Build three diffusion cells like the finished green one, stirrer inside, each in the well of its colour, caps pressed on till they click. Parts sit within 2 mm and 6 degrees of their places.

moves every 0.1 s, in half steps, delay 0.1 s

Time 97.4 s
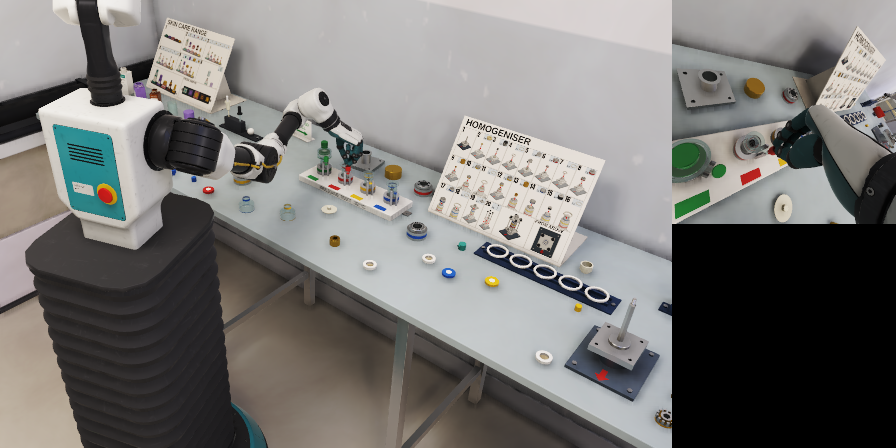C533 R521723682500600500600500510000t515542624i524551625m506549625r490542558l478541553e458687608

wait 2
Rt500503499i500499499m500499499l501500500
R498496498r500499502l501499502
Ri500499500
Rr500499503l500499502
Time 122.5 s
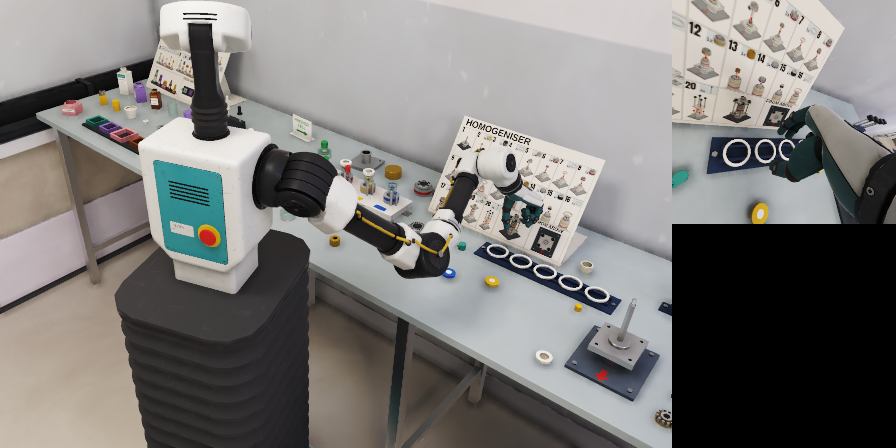C533 R628719591500600500594500534040t515519625i524574626m506574625r490541566l478540559e555697524

R558524413500522500500t500502500i499498500
R566530397500530500500t500507498i499495499m500496499l501500500
R570532392500534498500t500503500i500499500m500497500
R570534390500536498500t500506499i500496499m500498499
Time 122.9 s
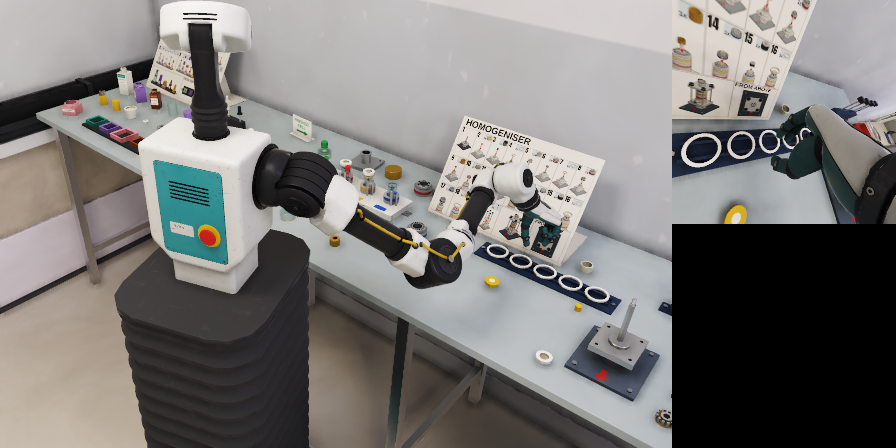C533 R639724576499600500598501521028t515526624i523567626m506569625r490541566l478540559e560694513

R570532392500534498500t500498500i500501500m500501500
R566534399500530500500t500498500m500500501
R560536409500524500500m500500501
R544536431500516500500
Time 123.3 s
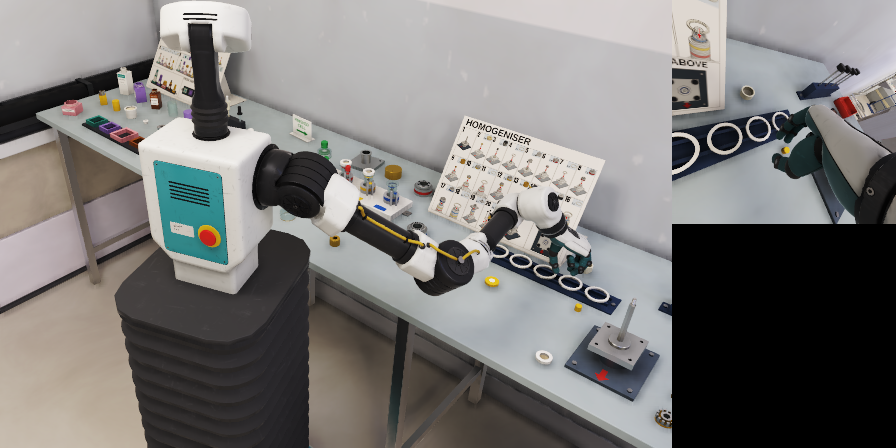C533 R652731556500600500600500500025t515527624i523566625m506568625r490541566l479540559e564689504

R527532455500508498500
R510520478
hold
hold
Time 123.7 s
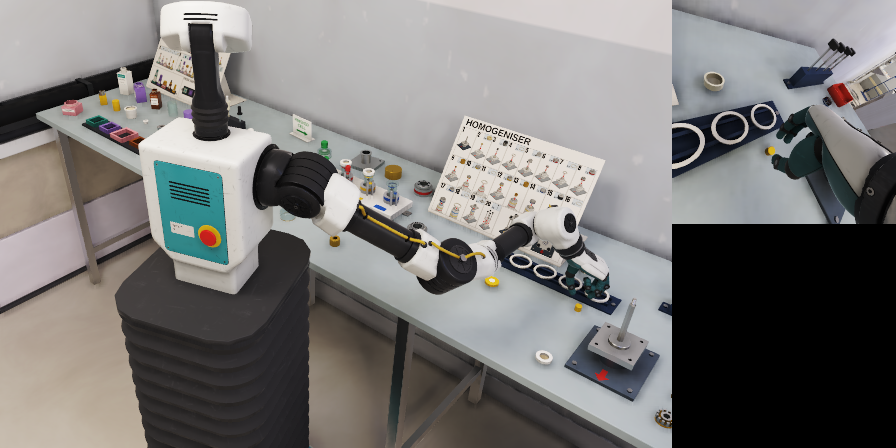C533 R659738546500600500600500492025t515527624i523567625m506567626r490541566l479540559e564688504

hold
hold
hold
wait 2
R496508500
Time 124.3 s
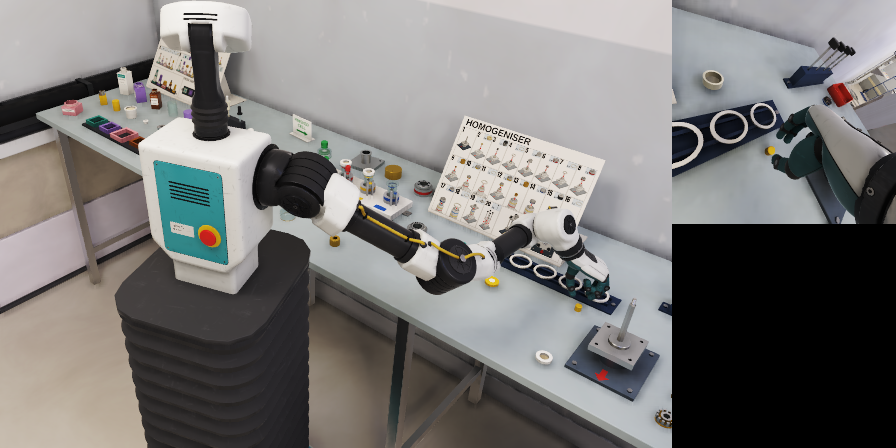C533 R659738545500600500600500492025t515527624i523567625m506567626r490541566l479540559e564689504

R496520500
R496536500
R498538500
R496534500
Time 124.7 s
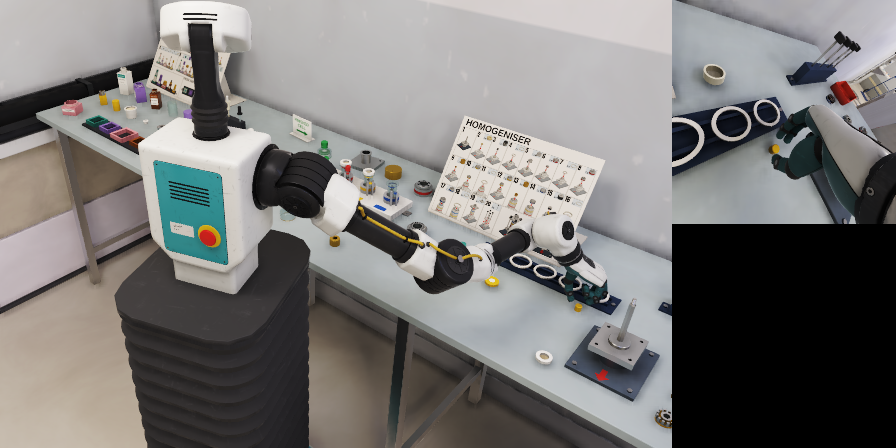C533 R659743546500600500600500492026t515527624i523567625m506567626r490541566l479540559e563690506

R496526500
hold
R496502500
hold
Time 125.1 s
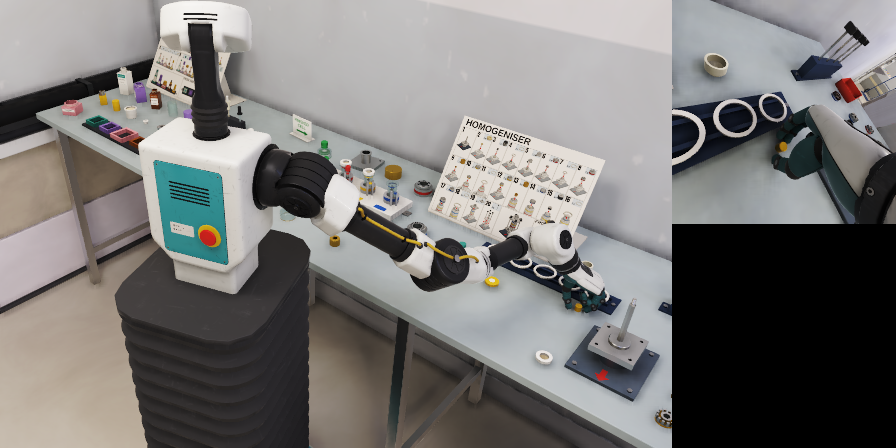C533 R659748546500600500600500492025t515527624i523567625m506567625r490541566l479540559e562692510

hold
Rt500504500i500495500m500495500
hold
Rt500504500i500495500m500495500
Rt500504500i500495500m500495500
Ri500495500m500495500
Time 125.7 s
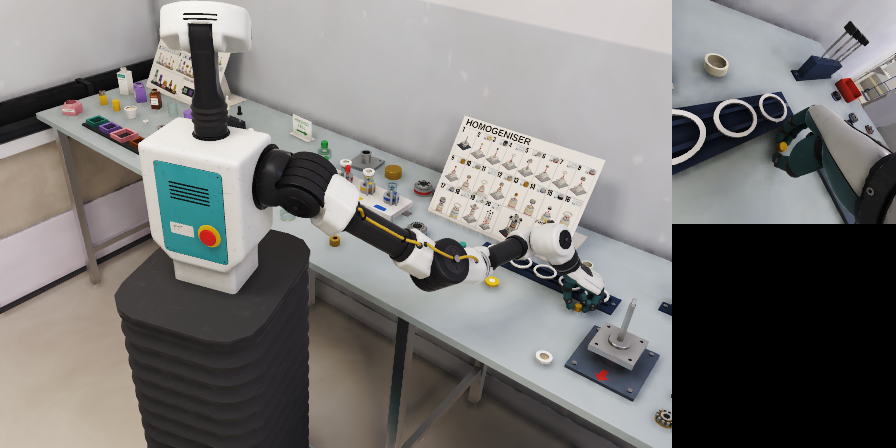C533 R659748546500600500600500492016t515530624i523561625m506562625r490541566l479540559e562692510

Rt500504500i500495500m500495500
Rt500499500i500495500m500499500
Ri500494500
Rt500502499i500499499m500498499
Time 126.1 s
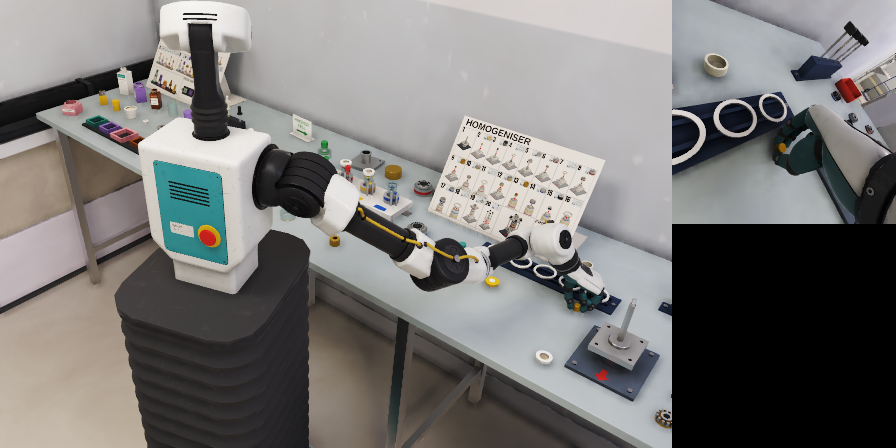C533 R659748546500600500600500492011t515531625i524556626m506558626r490541566l479540559e562692510

Rt500507499i500499499m500497499r500500499l500500499
R496484498500502500500r500500497l500500498
R496460494500504500500t501505499l500500497
R494428484500510500500r500500497
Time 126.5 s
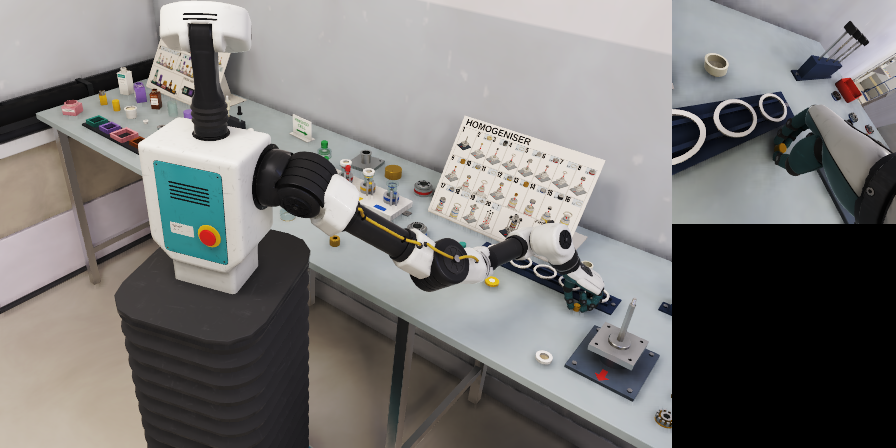C533 R659747546500600500600500491009t515533625i524555625m507558626r490541564l479540558e563691508

R489400470500518500500
R483384458500526500500
R481376452500532500500
R481386454500530500500
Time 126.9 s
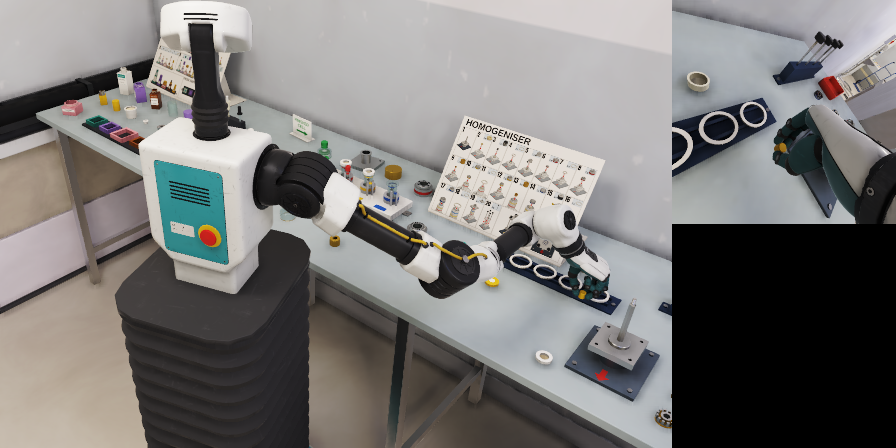C533 R658732541501600500598500482009t515533624i524555625m507558626r490541562l479540556e566686498

R485402460500522502500
R487432472500512502500
R492462486500506502500
R494486494
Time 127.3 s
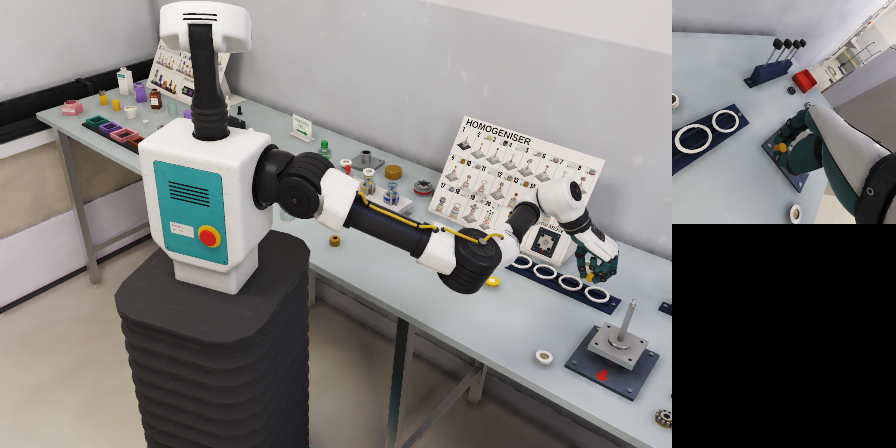C533 R655714534501600500594500467009t515533624i524555625m507558626r490541562l479540556e572667484

hold
hold
hold
B502504502
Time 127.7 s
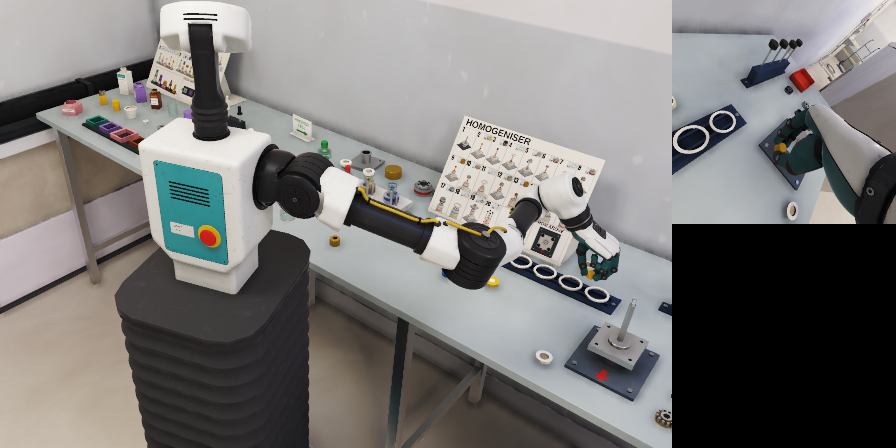C533 R655713533500600500594500466009t515533624i524555625m507558626r490541562l479540556e572667485

B505511505
B508520509
B512528512
B515535516
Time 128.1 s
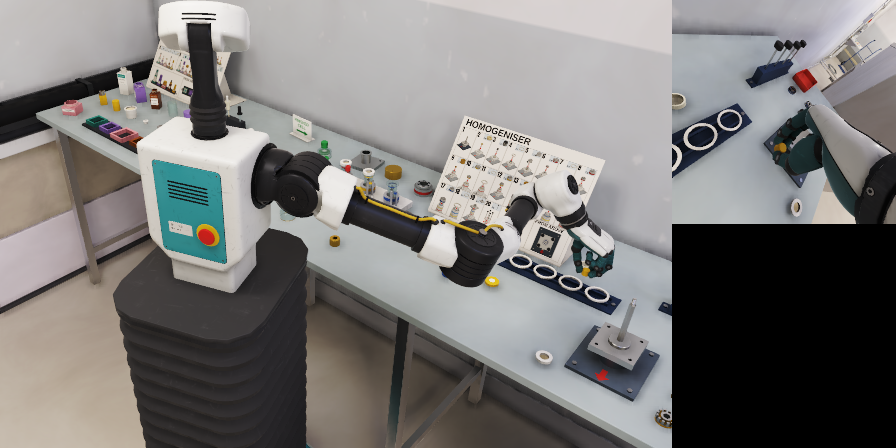C533 R653714538500600501594501467009t515533624i524555625m507558626r490541562l479540556e569667489

B518543519
B521549523
B523555525
R494496499 B525560527
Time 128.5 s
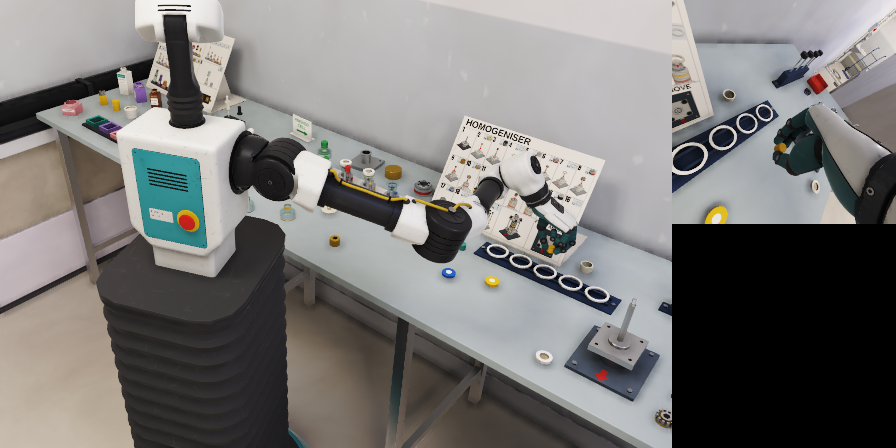C533 R637713562500600500596500472009t515533624i524555625m507558626r490541562l479540556e557667507

B526564529
B528568531
B528569532
B529569532
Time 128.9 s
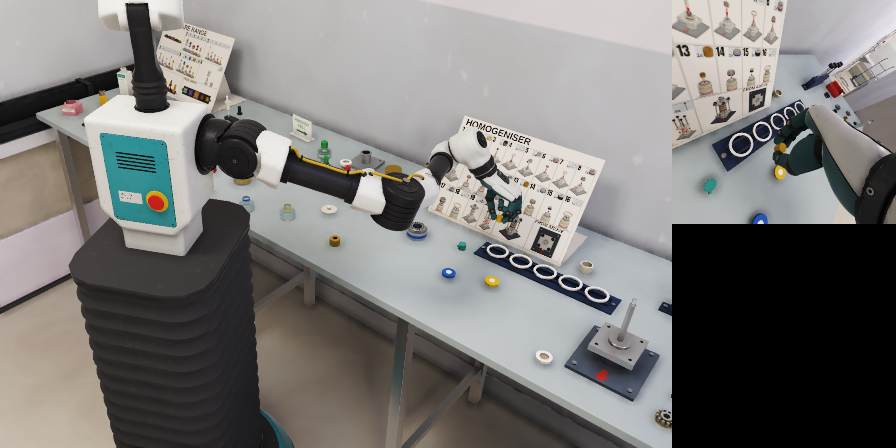C533 R612713596500600500598500480009t515533624i524555625m507558626r490541562l479540556e537666535

B528569531
B528568530
B527565530
B525561528
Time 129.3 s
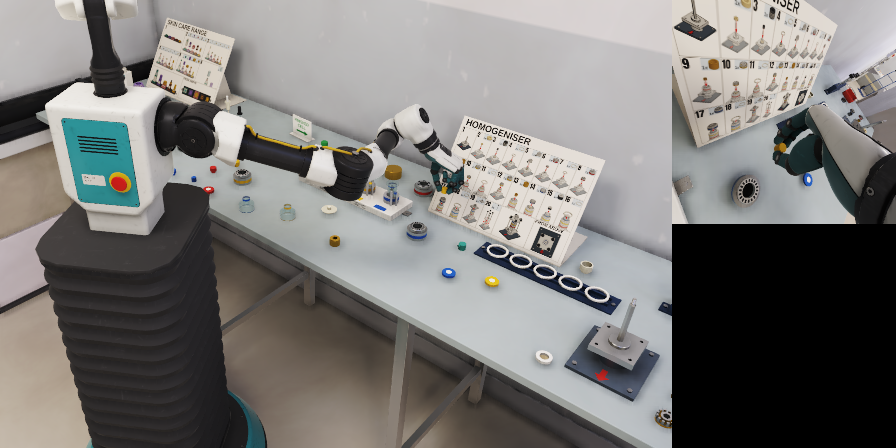C533 R582713630500600500599500489009t515533624i524555625m507558626r490541562l479540556e512667563

B523557526
B522553524
B519545521
B516538517
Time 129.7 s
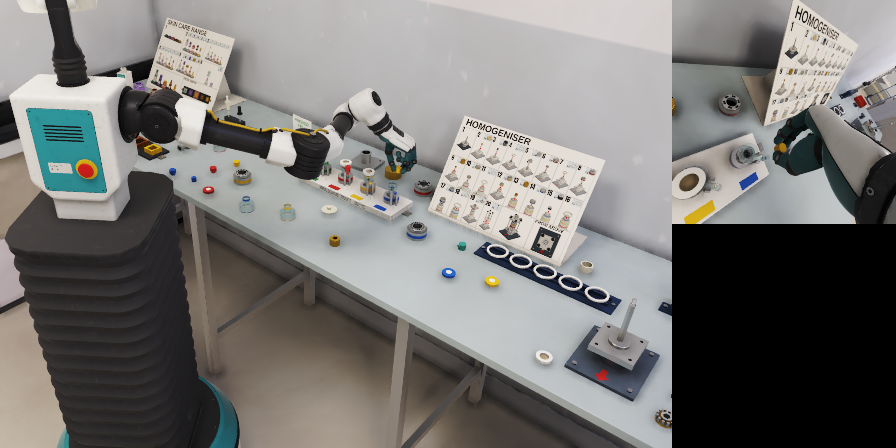C533 R550713660500600500600500497009t515533624i524555625m507558626r490541562l479540556e485667588

B514531514
B510523511
B506515507
B503507503
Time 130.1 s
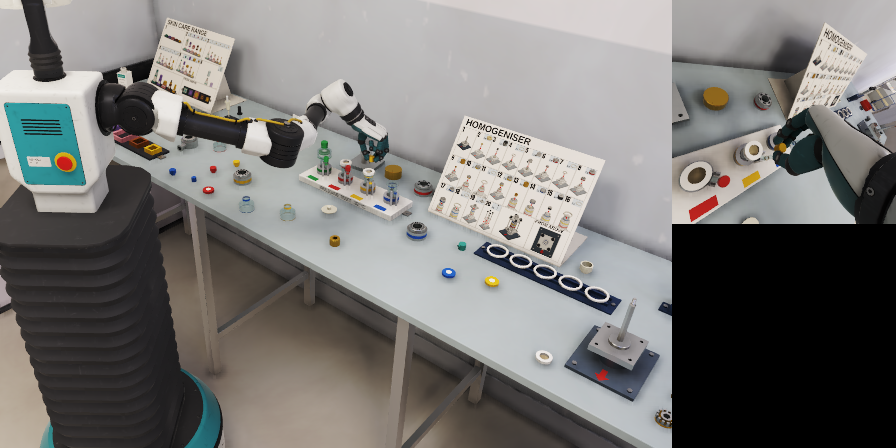C533 R536713671500600500600500501009t515533624i524555625m507558626r490541562l479540556e475667596

hold
hold
hold
hold
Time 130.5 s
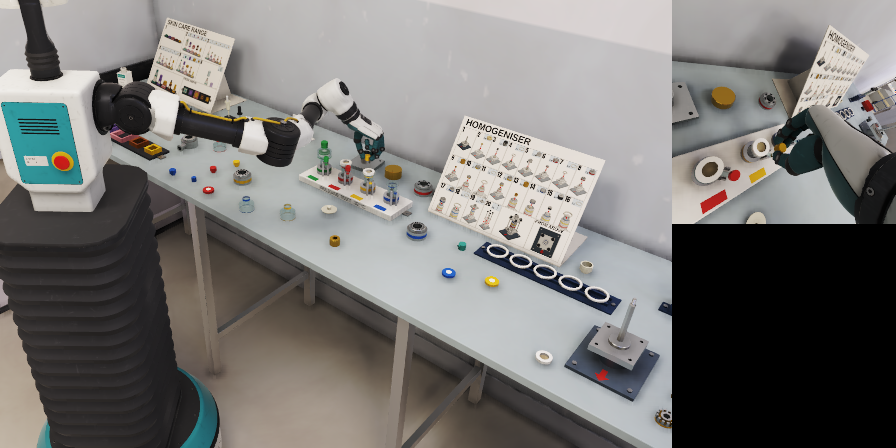C533 R535714673500600500600500501009t515533624i524555625m507558626r490541562l479540556e473667598

hold
hold
hold
hold
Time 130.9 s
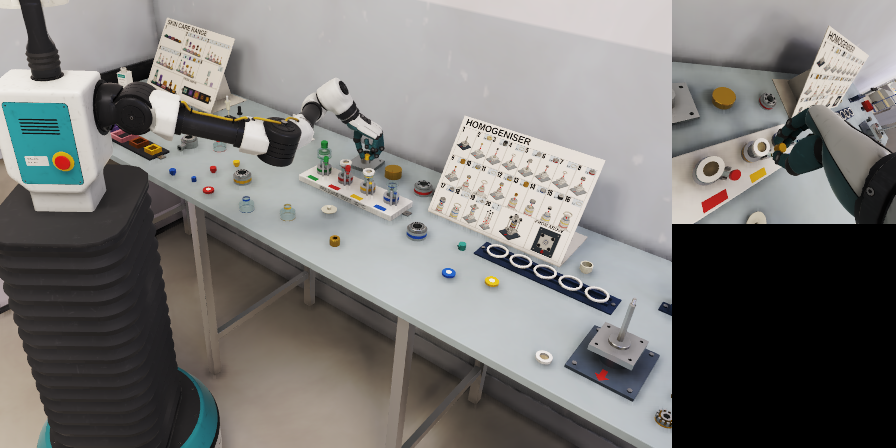C533 R534713673500600500600500502009t515533624i524555625m507558626r490541562l479540556e474667598

hold
hold
hold
R500500489500510500500
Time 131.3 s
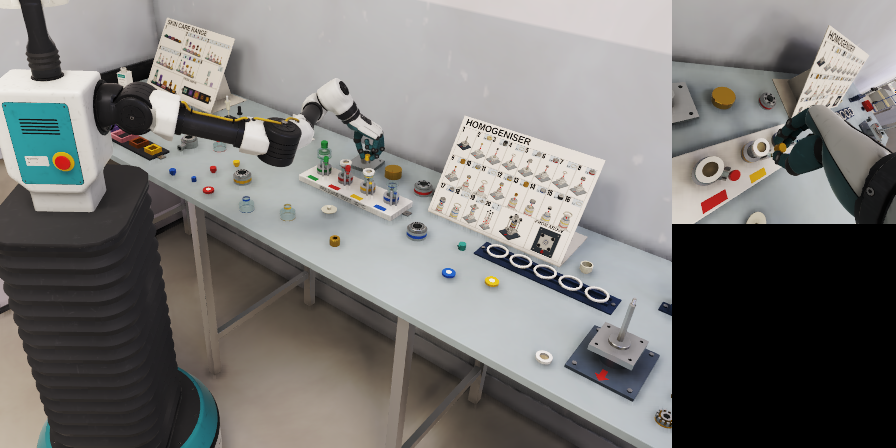C533 R534713673500600500600500501009t515533624i524555625m507558626r490541562l479540556e474667598

R505506478500522500500
R509512471500534500500
R510516470500538500500
R505524476500530500500
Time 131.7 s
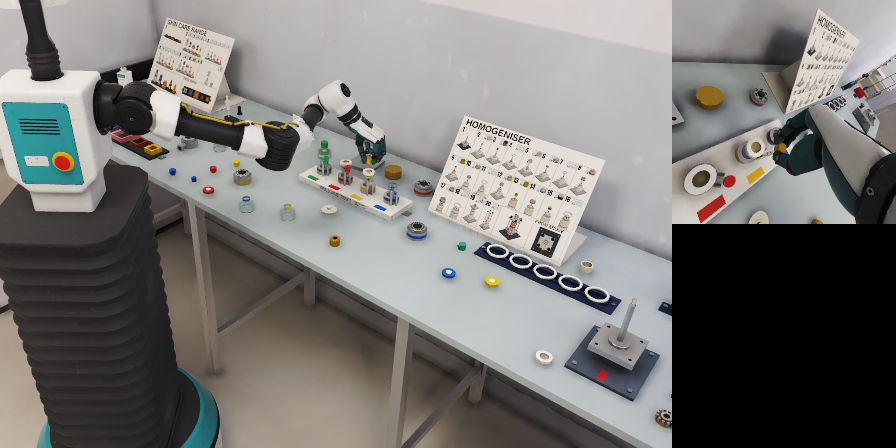C533 R536715669500600500599500486009t515533624i524555625m507558626r490541562l479540556e472670599

R502528484498518499500
R499518491
hold
R496496499501500498500
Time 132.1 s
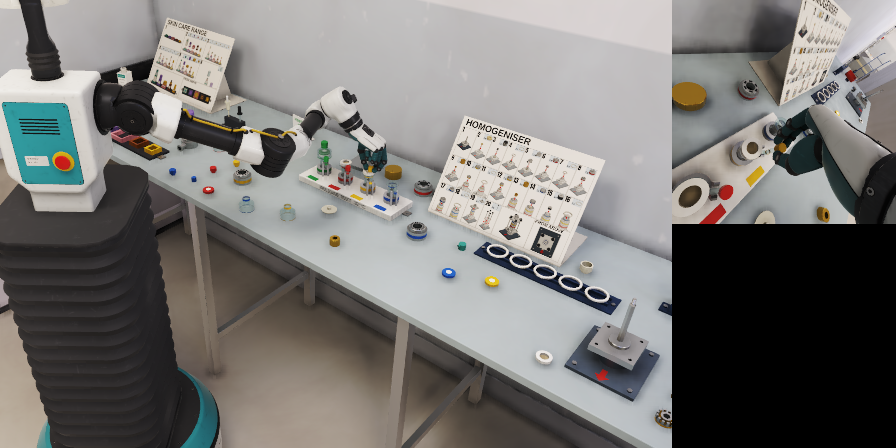C533 R537720667499600500597500475009t515533624i524555625m507558626r490541562l479540556e469677603

hold
hold
hold
R499504497
R501514498
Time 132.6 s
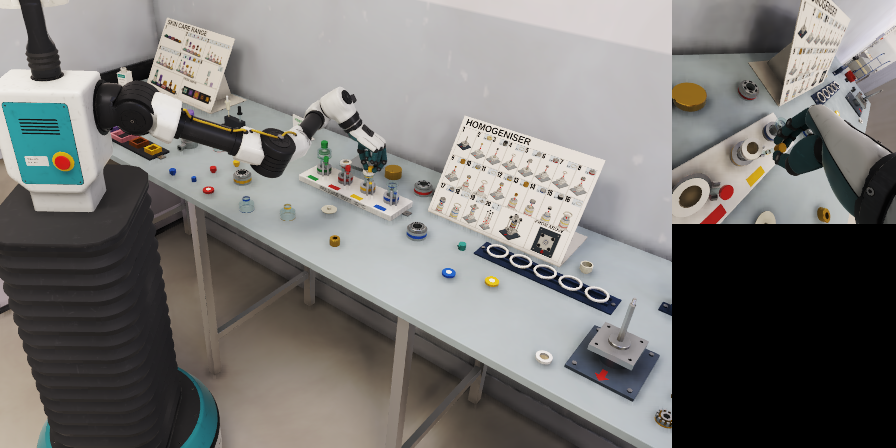C533 R537720667500600500597500475009t515533624i524555625m507558626r490541562l479540556e469677603

R499524497
R499528497
R497526497
R496520499
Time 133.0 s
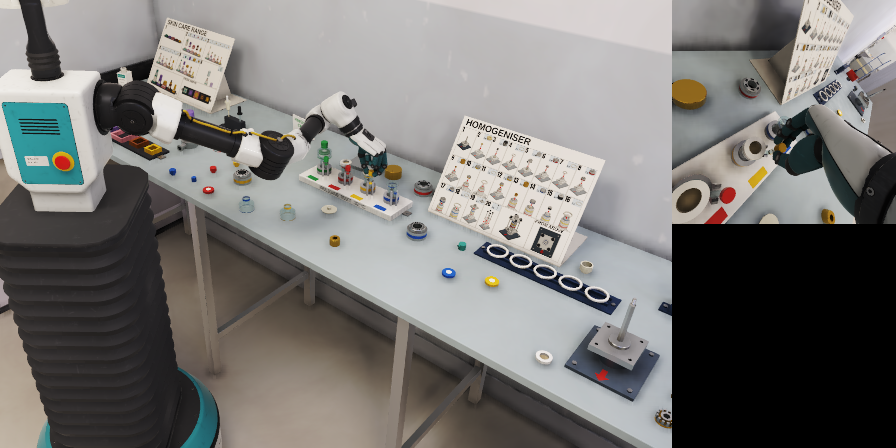C533 R538724667500600500597500475009t515533624i524555625m507558626r490541562l479540556e468680604

R496510499
hold
hold
hold
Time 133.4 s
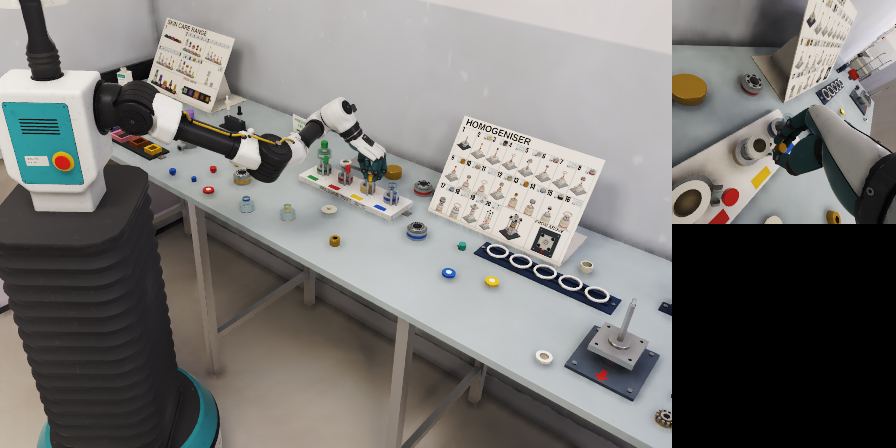C533 R538728667500600500597500475009t515533624i524555625m507558626r490541562l479540556e467682605

Rt500502500m500498499
R496494499t499500500i500499500m500499500
Rt500498500i500502500m500502500
R499492497t500496500i500505500m500505500
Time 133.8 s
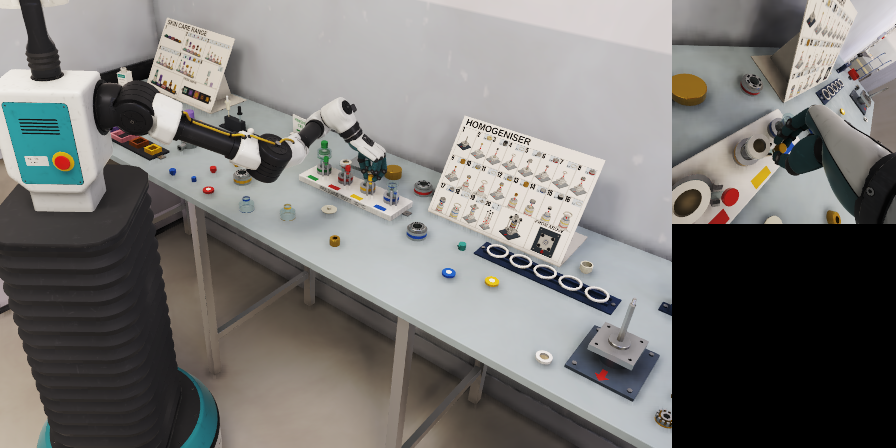C533 R538727667500600500597500475010t515531625i524555626m507558626r490541562l479540556e467682605

R497486497t501496500i500506500m500505500
R497478497t500498500i500507500m500505500r500500501l500500501
R494472498t500501500r500500502l500500502
R496474499
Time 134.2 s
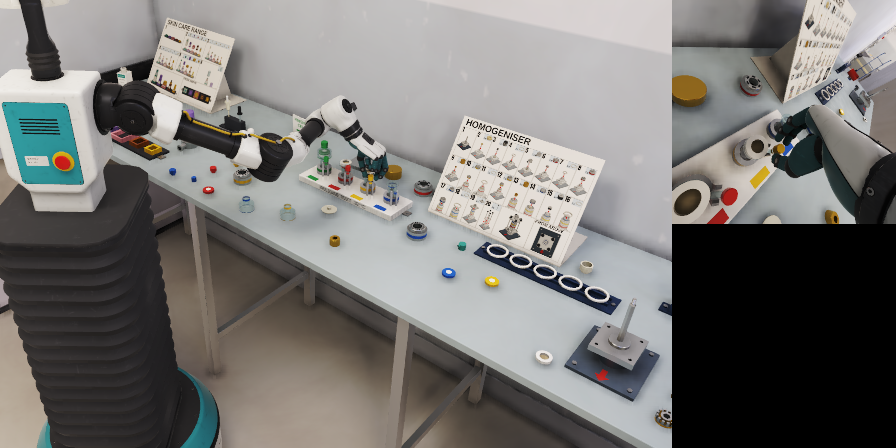C533 R537725667500600500597500475021t515528625i524562625m507564626r491540562l479540557e468680604

R496480499r500500502l500500502
Rm500499500r500500502
hold
hold
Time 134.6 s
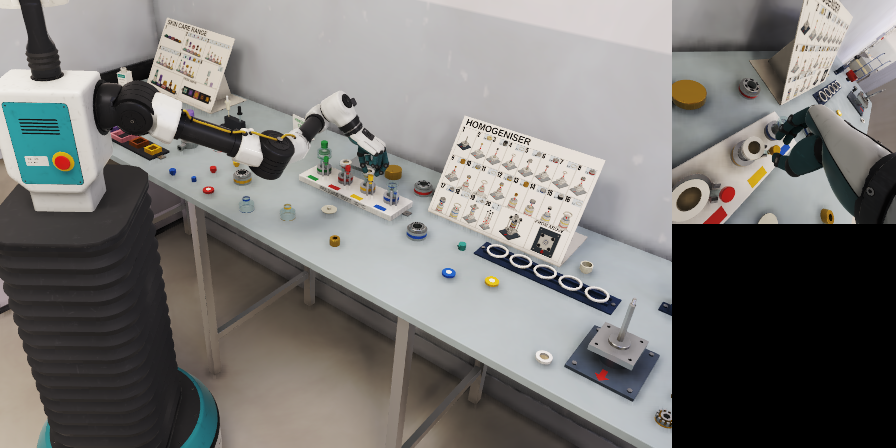C533 R537723667500600500597500475020t515529625i524564625m507565626r491540565l478539559e468679603

Rt500506500i500495500m500494500
hold
Rt500506500i499494500m500494500
Rt500505500i499494500m500494500
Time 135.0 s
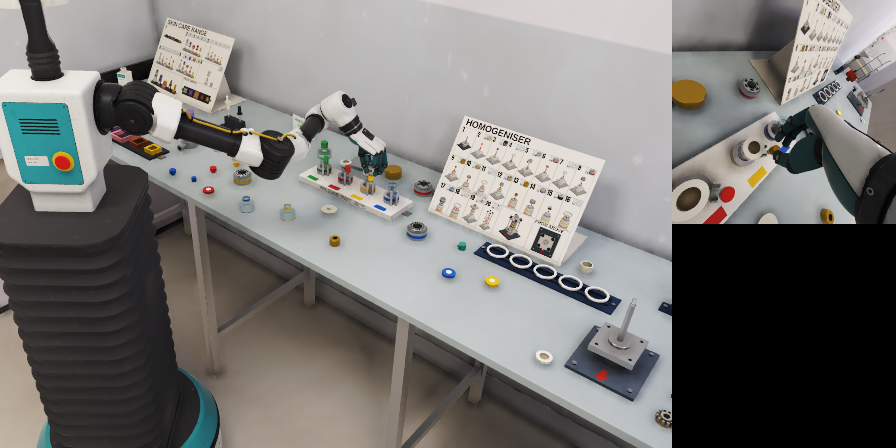C533 R537723667500600500597500475010t515534625i524560626m507559626r491540565l478540559e468679603

Rt500505500i500494500m500494500
Rt499505500i500494500m500494500
Rt499505500i500495500
Rt500505498i499496499m499496498
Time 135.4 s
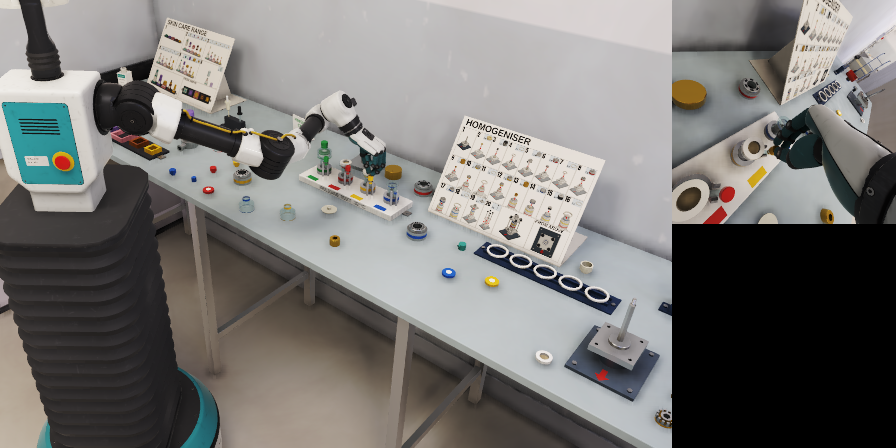C533 R537723667500600500597500475000t515540625i524553626m507552626r491540565l478540559e468679603

Rt501509497i499495498m499495497r499500497l501500498
Rt501505499i500497499m500497499
Rt501505499i500498499m500498499r500500497l500500497
Rr500501498
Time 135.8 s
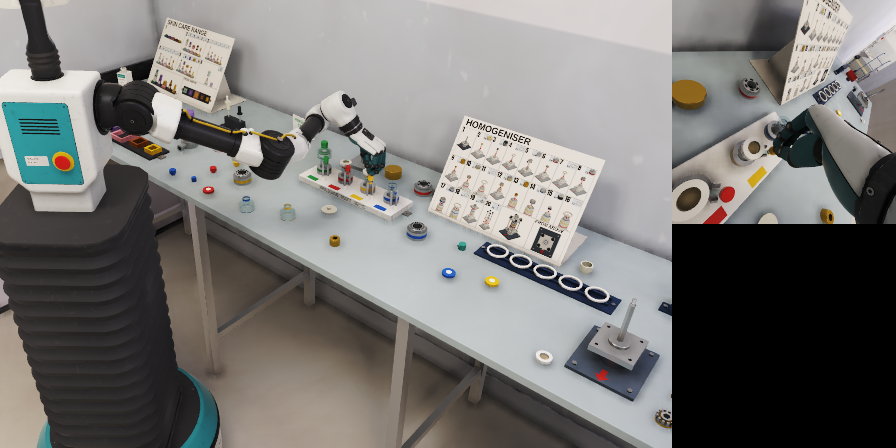C533 R537723667500600500597500475000t515542625i524551626m506551626r490540563l479540557e468679603

Rt500503499
Rt500504499
Rt500504498
hold
hold
hold
Rr500500499l501501499
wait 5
R496500499
R497504497
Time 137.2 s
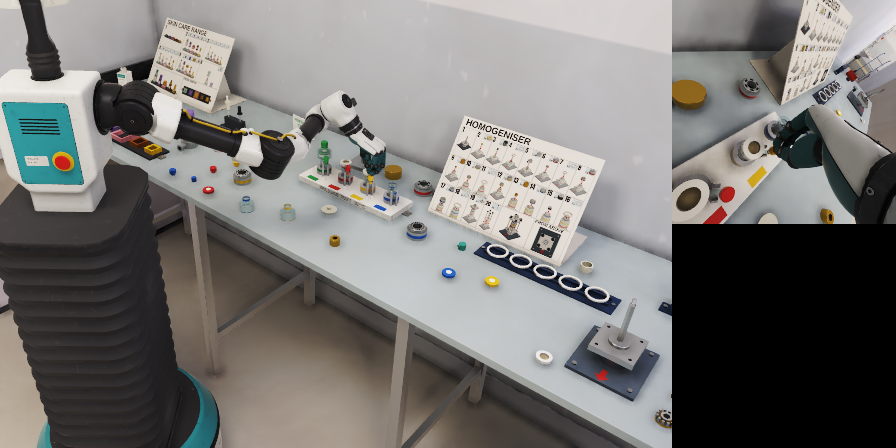C533 R537723667500600500597500475000t515542624i524551625m506551625r490541560l479540555e468679603

R498510495
R499510493
R499510493t501506498i499497499m500497498
R498510495t501508498i499496499m500495499r500500499l500500499
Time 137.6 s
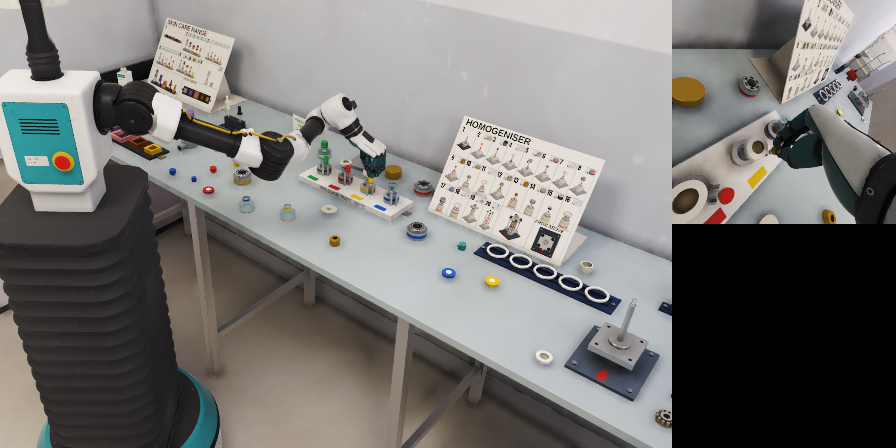C533 R538725666500600500597500475000t515542624i524551625m506550625r490541560l479540555e468679603

R497514497
R496516499r500501498
R496516499l500500499
hold
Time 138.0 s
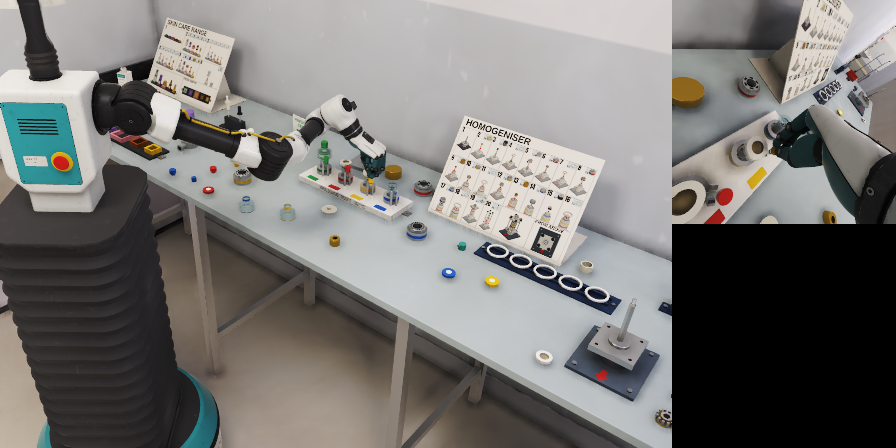C533 R538725666501600500597499475000t515541625i524549625m507549625r490542559l478540554e468680603

R496512499
R496504499
R496496500
R494484504
R494480504
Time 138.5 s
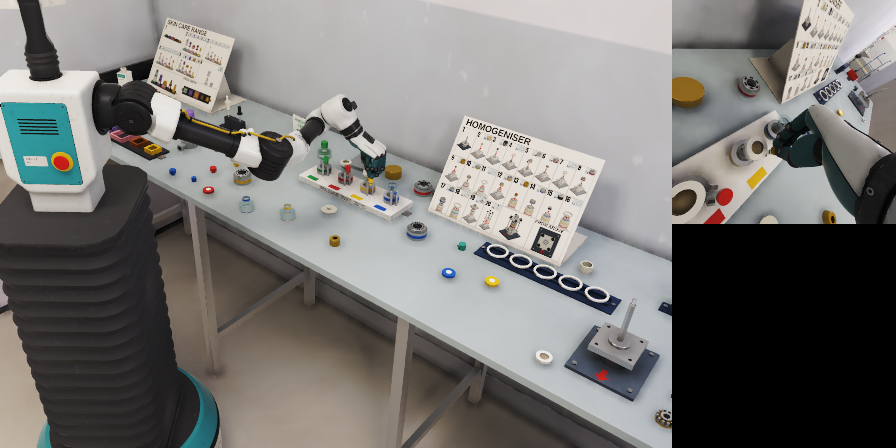C533 R538725666500600500597500475000t515541625i524549625m507549625r490542558l478540553e468679603

Rt500505498i499499499m499499498r500499501l501500501
R494490500r500499502l501500502
Rt500507498i499497499m500498498r500499503
Rt501509497i499495499m500496498r499500500l500501500
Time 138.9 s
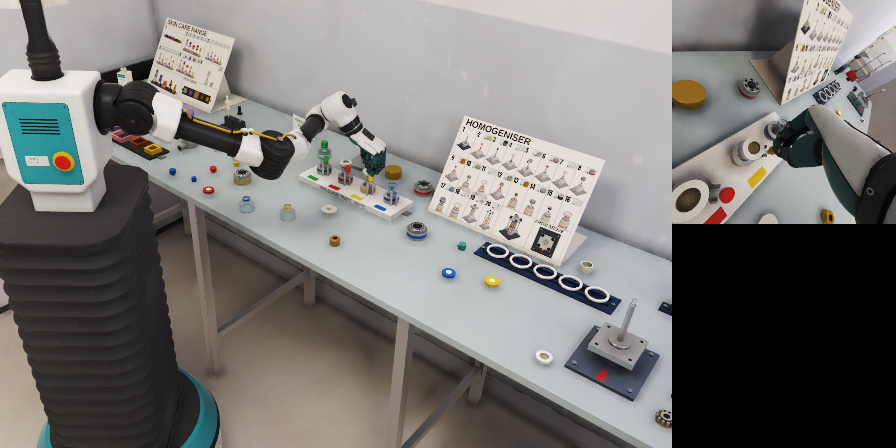C533 R537723667500600500597500475000t515542624i524551625m506550625r490541559l479540554e468679603

R496492499i499496498r500500498l500500499
R496474500500496500500t500500499i500504500m500503500r500500499l501500500
R490452504500492500500t500486501i502517502m500512501r500499503l500500502
R466436521500482500500t500478501i502527502m501523501r500498504l501498503
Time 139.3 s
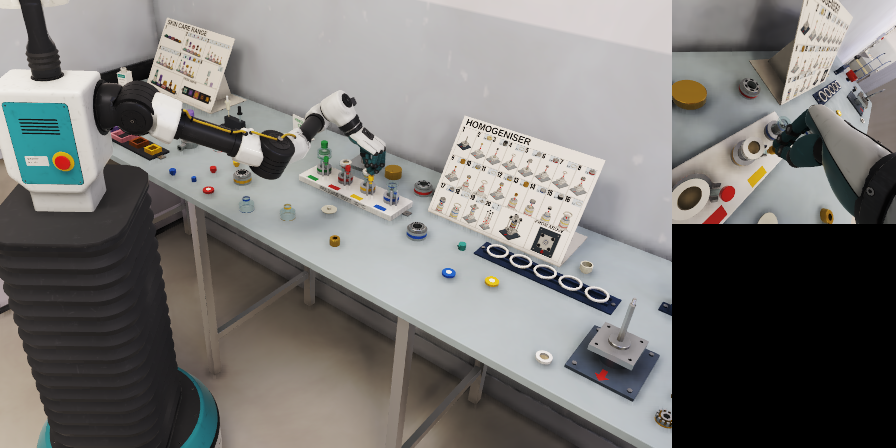C533 R537722667500600500597500476000t515542624i524549625m506551625r490541559l479541554e469678603

R437440539500474500500t500478500i501523499m500518500r500498504l501498503
R409462554500466500500i499513498m500514499r500500502l500499503
R394488561500460500500i499505498r500500502l500500502
R388510558499456502500i499502499
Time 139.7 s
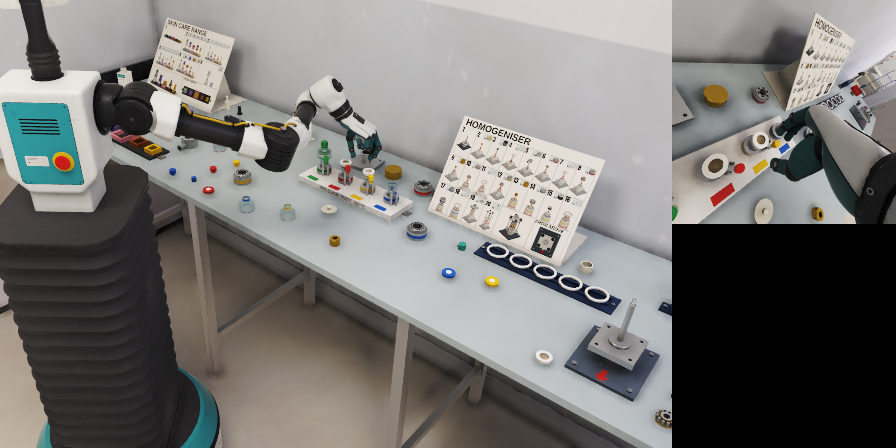C533 R525712675501600500600499494041t515519624i524575626m507574625r490539564l479539558e472672599

R387518556499452502500r500501501l500500501
R390520548500450500500r500501501
R390520542502448501500
R391520534502446501500
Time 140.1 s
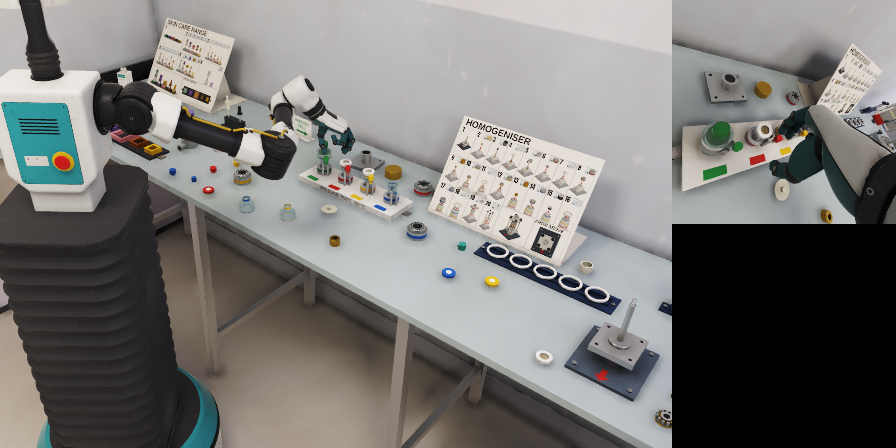C533 R505715685501600500597499525044t515518624i524576625m507576625r490540566l479539560e469678598

R391520529499444502500
R391522525499444502500
R390522522499444502500
R391522514500444500500
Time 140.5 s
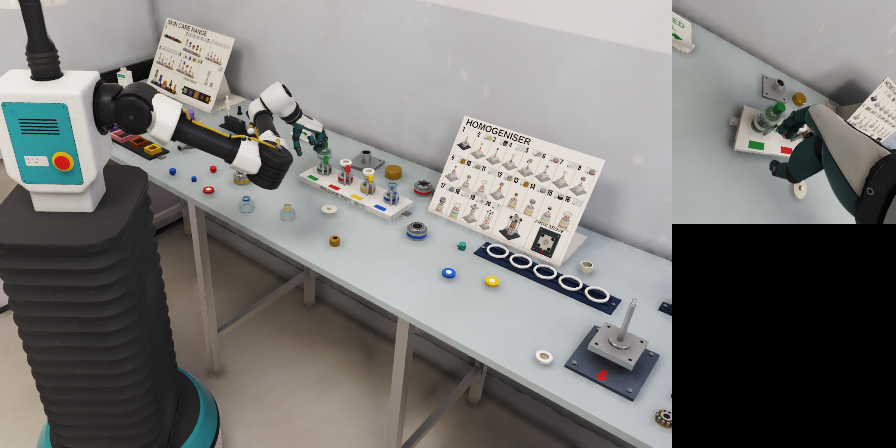C533 R487719690500600500584500554044t515518624i524576625m507576625r490540566l479539560e467683596

R389520509500442500500
R387520502502442501500
R385520497501444503500
R385520490499446502500
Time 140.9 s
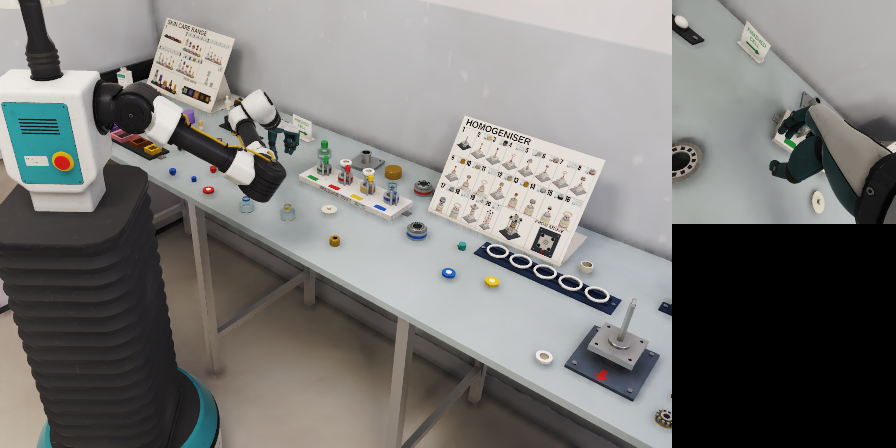C533 R466724692501600500559500581044t515518624i524576625m507576625r490540566l479539560e463690593

R385522486499446502500
R383522481500448500500
R381522474500452500500
R378522466500454500500
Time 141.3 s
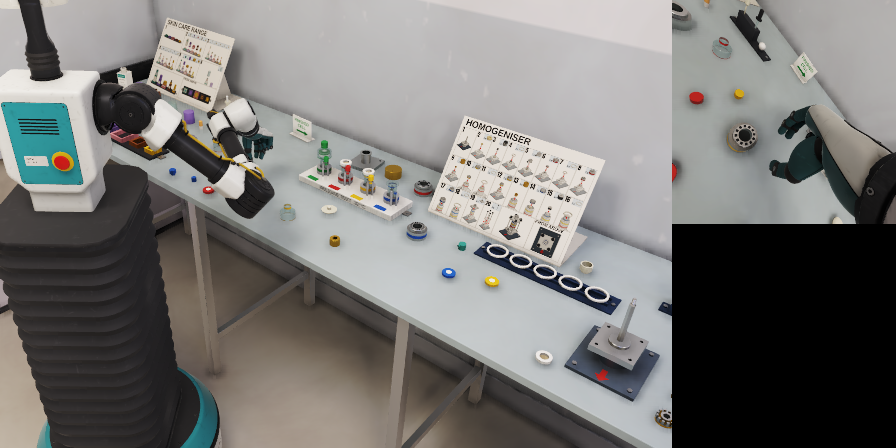C533 R445728689500600500527500596044t515518624i524576625m507576625r490540566l479539560e454701590

R378524460499458502500
R385526458499464502500
R398528459500470500500
R423530467500480500500
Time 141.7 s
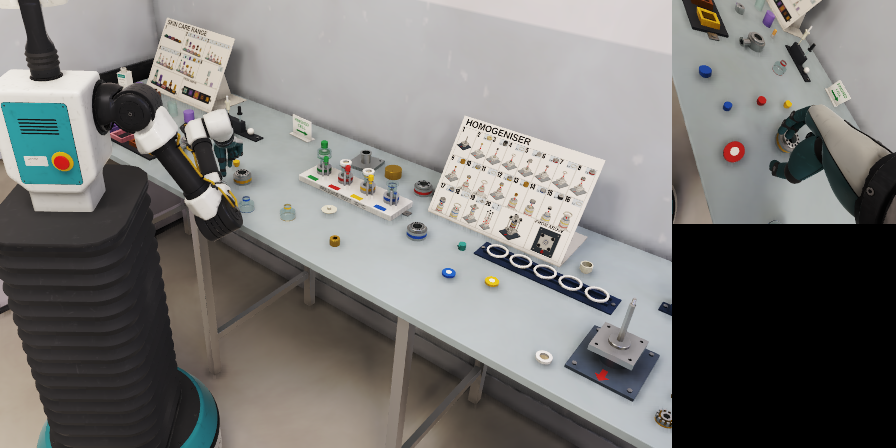C533 R423733682500600500500500600044t515518624i524576625m507576625r490540566l479539560e433717586

R447530476
R472520489500496500500
hold
hold
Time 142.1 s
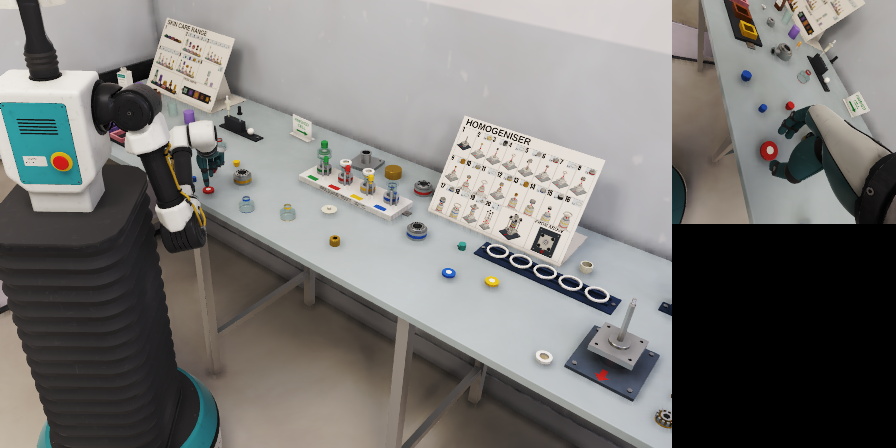C533 R412738677500600500491500600044t515518624i524576625m507576625r490540566l479539560e413724582

hold
hold
hold
R497498503
hold
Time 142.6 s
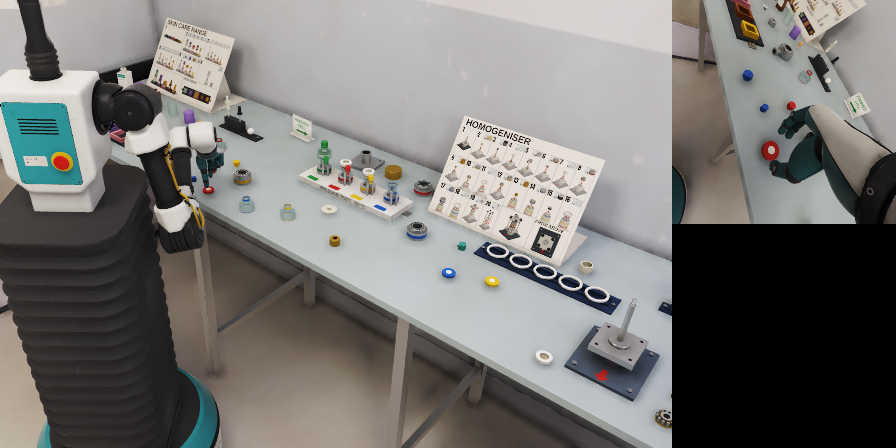C533 R412739677500600501491500600044t515518624i524576625m507576625r490540566l479539560e413724582

hold
hold
R498510499
R498522499
